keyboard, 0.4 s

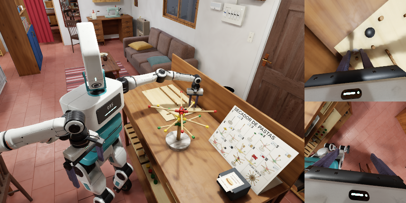R -250 659 468, 0 100 0, -47 0 -88, 128. L 355 925 1305, 0 100 1, -100 -1 7, 39. Base. Camera 949, 0 56 83, 100 -1 0

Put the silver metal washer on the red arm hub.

L> f5 x3
